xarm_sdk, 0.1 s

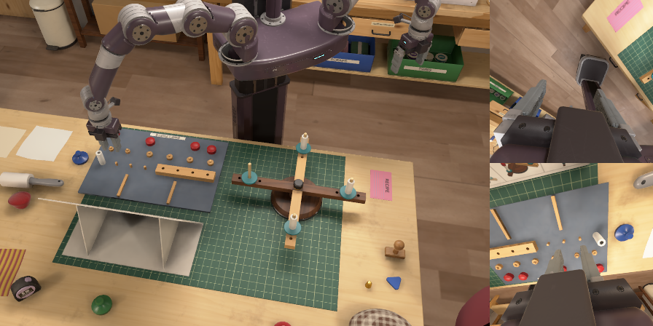R 65 -669 148, 1 1 -100, -57 -82 -1, 35. L 284 343 314, 0 0 -100, 0 -100 0, 94. Base. Camera 1168 -665 1311, -57 25 -78, 42 91 -1
right.set_servo_cartesian([64.9, -669.0, 148.4, -179.2, 0.2, -34.7])
right.set_gripper_position(319)
left.set_servo_cartesian([284.2, 343.4, 313.7, 180.0, 0.1, 0.0])
left.set_gripper_position(850)
base.move(0.0, 0.0, 0.0)

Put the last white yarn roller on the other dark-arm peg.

right.set_servo_cartesian([23.9, -702.8, 137.0, -179.9, 0.3, -34.7])
left.set_servo_cartesian([284.3, 343.3, 313.7, 180.0, 0.1, 0.0])
base.move(0.2, 0.2, 0.0)
